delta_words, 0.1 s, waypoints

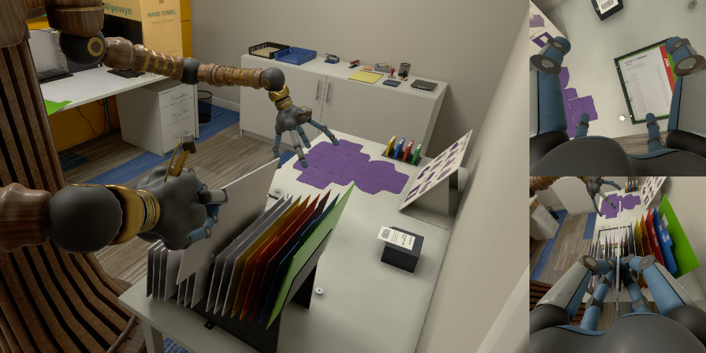R -81 412 562, 40 47 79, 32 73 -60, 2, tips 0 -11 178, 12 1 177, 2 11 178, -10 -1 177. L 184 621 1172, 47 85 -23, -17 -17 -97, 195, tips 0 110 179, 110 0 179, 0 -110 179, -110 0 179. Base. Camera 896, 3 53 85, 100 -6 0

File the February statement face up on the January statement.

R right 10 up 50 tipright 1 close 2t500523484i469495477m496467476r529503479 L right 10 down 20 away 50 tipnear 3 ccw 7 tipleft 1t500500500i500500500m500500500r500500500 B500501500
